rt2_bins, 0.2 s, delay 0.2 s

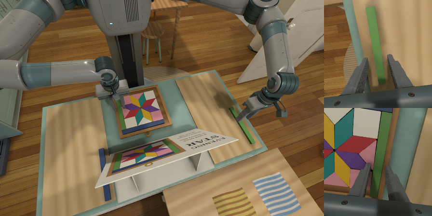R 475 -130 35, 0 0 -100, -1 -100 0, 34. L 718 433 54, 0 0 -100, 0 -100 0, 45. Base. Camera 903 -83 701, -47 20 -86, 31 95 5

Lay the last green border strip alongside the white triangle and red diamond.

0 148 117 139 128 128 128 187 128 128 128 128 128 128 165 128 128 128
